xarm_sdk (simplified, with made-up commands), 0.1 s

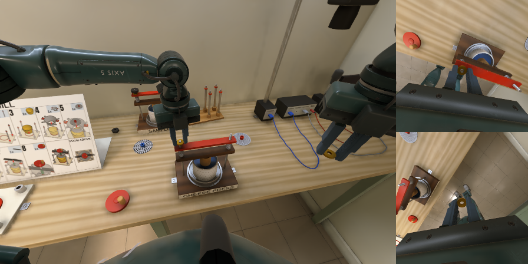R 332 -234 319, 0 0 -100, -42 -91 0, 21. L 435 89 217, 0 0 -100, 41 -91 0, 21. Base. Head 5 42. Camera 113 7 546, 74 6 -67, 9 -100 0
right.set_servo_cartesian([332.5, -233.6, 319.1, -179.9, -0.1, -24.7])
right.set_gripper_position(160)
left.set_servo_cartesian([435.1, 89.5, 217.1, -179.8, 0.0, 24.0])
left.set_gripper_position(165)
base.move(0.0, 0.0, 0.0)
head.move(4.9, 42.1)

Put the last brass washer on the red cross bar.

right.set_servo_cartesian([332.7, -233.5, 319.0, -179.9, -0.1, -24.7])
right.set_gripper_position(143)
left.set_servo_cartesian([435.1, 89.4, 215.1, -179.8, 0.0, 24.0])
left.set_gripper_position(147)
base.move(-0.1, 0.0, 0.0)
head.move(4.8, 42.1)
